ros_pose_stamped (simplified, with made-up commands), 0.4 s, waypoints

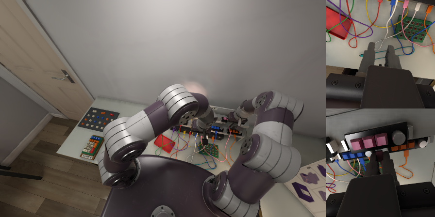R 489 -337 187, 7 0 -100, -1 -100 0, 11. L 352 -118 232, 7 0 -100, 0 -100 0, 23. Base. Camera 12 14 909, 57 13 -81, 22 -97 0
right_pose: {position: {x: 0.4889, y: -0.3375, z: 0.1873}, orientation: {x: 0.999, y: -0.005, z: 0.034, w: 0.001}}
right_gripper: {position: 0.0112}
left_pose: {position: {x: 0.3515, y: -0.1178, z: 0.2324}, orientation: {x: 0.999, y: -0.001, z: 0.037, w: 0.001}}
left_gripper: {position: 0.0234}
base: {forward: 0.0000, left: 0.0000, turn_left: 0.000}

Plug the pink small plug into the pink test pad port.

right_pose: {position: {x: 0.5055, y: -0.3371, z: 0.1880}, orientation: {x: 0.999, y: -0.003, z: 0.049, w: 0.002}}
right_gripper: {position: 0.0001}
left_pose: {position: {x: 0.3516, y: -0.1178, z: 0.2318}, orientation: {x: 0.999, y: -0.001, z: 0.037, w: 0.001}}
base: {forward: -0.0002, left: 0.0000, turn_left: 0.000}
